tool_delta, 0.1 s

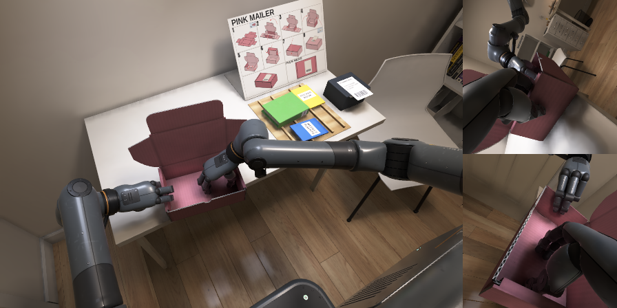R -43 702 385, 0 100 0, -98 0 -22, 47, tips 17 14 124, 26 79 125, 6 76 125, -13 40 67. L -206 672 332, 22 84 49, -93 33 -15, 4, tips 16 -50 122, 26 -71 124, 6 -70 125, -14 -43 56. Base. Camera 1501, 0 81 59, 100 0 0

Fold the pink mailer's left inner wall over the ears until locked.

R501496514504500500501t500502500i500503500m500502501r500500500 L502502506487500500496t502486494i501505499m500512495r500501501 B500500500
